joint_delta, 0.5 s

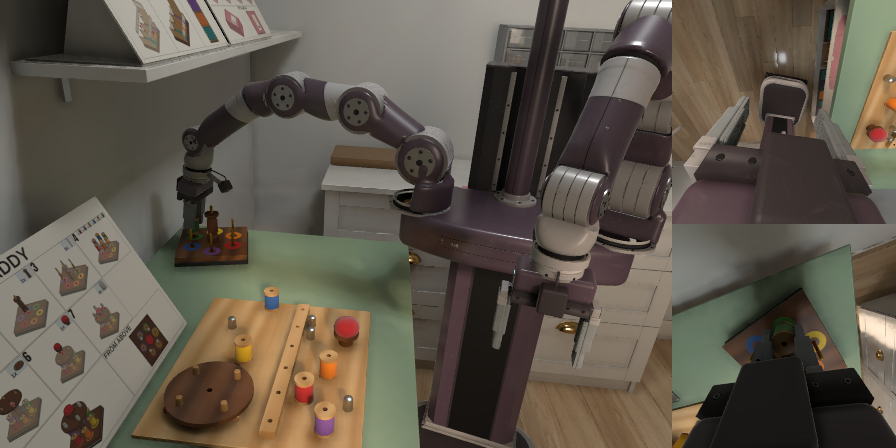R joints 89 59 15 52 1 45 -6, 70 -766 852, 1 -16 -99, -99 -10 1, 30. L joints -21 16 23 100 0 41 21, 410 55 955, 0 0 -100, 0 -100 0, 94. Torso joints 683. Base. Camera 1037 -24 1377, -86 -31 -41, -36 93 4

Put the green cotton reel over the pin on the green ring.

R500517504493500485500490 L499500500500499500501500
